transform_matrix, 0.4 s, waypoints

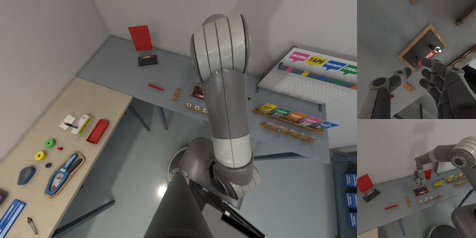R 540 312 160, 0 0 -100, -61 -80 0, 25, tips 0 -25 176, 30 20 177, 0 23 178, -30 20 178. Base. Camera -12 185 817, 31 18 -93, 50 -87 0
matrix: 0.796 -0.605 0.002 0.540 -0.605 -0.796 0.003 0.312 0.000 -0.004 -1.000 0.160; gripper: 0.025; thumb: 0.000 -0.025 0.176; index: 0.030 0.020 0.177; middle: 0.000 0.023 0.178; ring: -0.030 0.020 0.178
base: 0.000 0.000 0.000

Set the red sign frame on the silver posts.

matrix: 0.797 -0.604 -0.001 0.540 -0.604 -0.797 0.001 0.311 -0.002 -0.001 -1.000 0.179; gripper: 0.023; thumb: 0.000 -0.024 0.176; index: 0.030 0.022 0.177; ring: -0.030 0.022 0.178
